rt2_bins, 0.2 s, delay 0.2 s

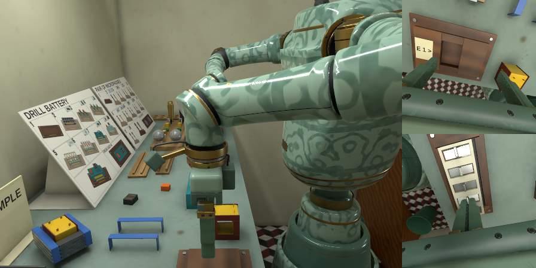R 360 -131 873, 1 2 -100, 100 1 1, 2. L 379 400 901, 0 0 -100, 0 -100 0, 110. Base. Camera 366 833 1198, 4 -96 -29, -100 -4 -3

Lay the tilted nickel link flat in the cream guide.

0 127 128 129 128 128 128 224 128 128 128 128 128 128 0 128 128 128
